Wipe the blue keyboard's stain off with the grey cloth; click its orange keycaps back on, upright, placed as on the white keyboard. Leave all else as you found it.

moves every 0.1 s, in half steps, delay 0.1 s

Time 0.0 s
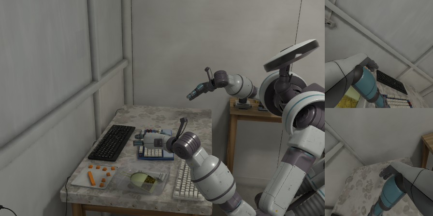C520 R544666767418557494514531594119t521486652i530630654m506630655e679675785 L490657586491538592599498510119t521513652i530370654m506370654e599721521

hold
Ri499500500m500498500
Ri497500500m500476498
Ri494500500m501446482
Ri493500499m502433454
Rm502451448
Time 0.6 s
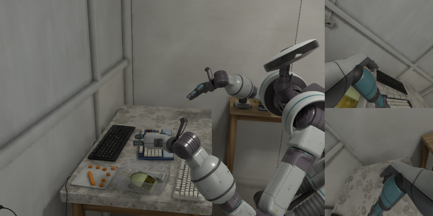C520 R544666767418557494514531594103t521486652i526629653m506590645e679675785 L490657586491538592599498510119t521513652i530370654m506370654e599721521

Rm502478462
hold
Rm501498492
Rm500500494
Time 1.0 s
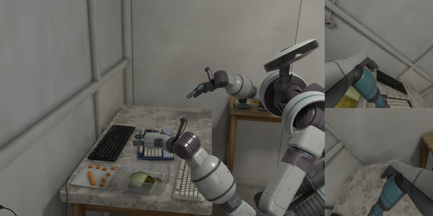C520 R544666767418557494514531594083t521486652i522625654m508554598e679675785 L490657586491538592599498510119t521513652i530370654m506370654e599721521

B504502502
B514507507
B529514513
B542520520
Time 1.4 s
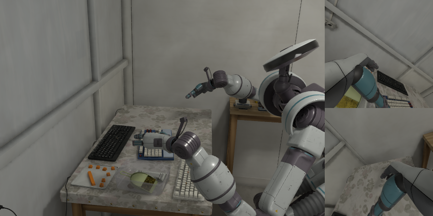C520 R540665764418556492513532594083t521486652i522625654m508555593e676675784 L489656583490538592599498512119t521514652i530370654m506370654e598721519

B552525524
B556527527
B556528526
B551525524
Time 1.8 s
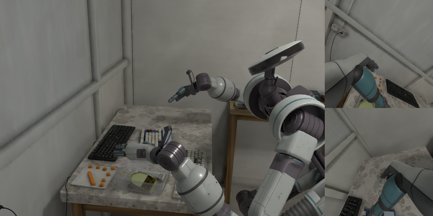C520 R509666743419557487507531595083t521486652i522625654m508555593e648675773 L470657559484538591598498518119t521514652i530370654m506370654e586721505

B542520519
B529514514
B514507507
hold
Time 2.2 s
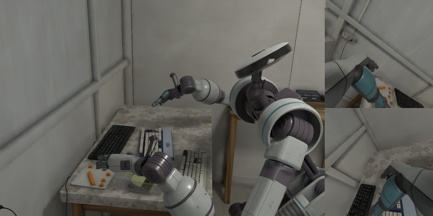C520 R487666726420557483502531595083t521486652i522625654m508555593e621675763 L458658540480538590597497523119t521514652i530370654m506370654e575721491

hold
hold
hold
hold
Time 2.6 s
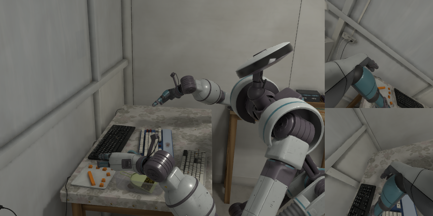C520 R489666727419557483502531595083t521486652i522625654m508555593e620675762 L459656541479538590597498523119t521514652i530370654m506370654e575721490

hold
hold
hold
hold
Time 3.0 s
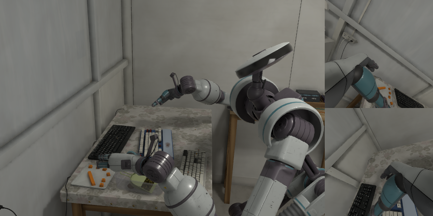C520 R488666727420557483502531595083t521486652i522625654m508555593e620675762 L459657541479538590597498523119t521514652i530370654m506370654e575721490

L504498509490496506500t500499500i500501500m500501500
L510496520476492514500t500496501i500504501m500505500
L519496531460488523500t500493501i500507501m500508500
L522498539449484527500t500491501i500509501m500510500
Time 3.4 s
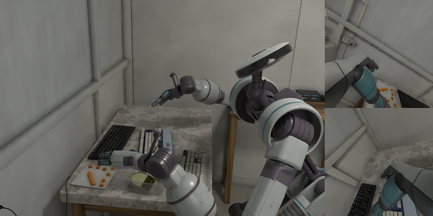C520 R488666727420557483502531595083t521486652i522625654m508555593e620675762 L459657543474546585596506526118t522511653i530373654m506373654e575721489

L525500546444484531500t500489500i500510500m500511500
L525504550442484532500t500489500i500510500m500511500
L526508552440484533500t500489500i500510500m500511500
L527512556439486531500t500489500i500511500m500511500
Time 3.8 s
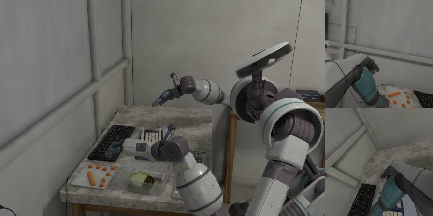C520 R488666727420557483502531595083t521486652i522625654m508555593e620675762 L463658550453566558588538528091t522498653i530386655m506386654e577720486

L529516560438488529500t500494500i500510500m500505500
L531520565438490527500t500496500i500503500m500505500
L535530576435494522500t500496500i500503500m500504500
L540540587435498511500t500495500i500503500m500502500
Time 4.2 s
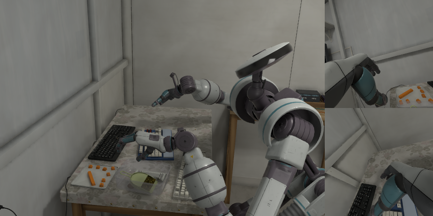C520 R488666727420557483502531595083t521486652i522625654m508555593e620675762 L469661561435572523576564513074t522490653i530396655m506395654e577721488

L542552597447508491500t499500500i500501500m500501500
L541562602461518473500t500499500i500501500m500501500
L536572593482526456500e444484538
L527572577499528449500t500499500
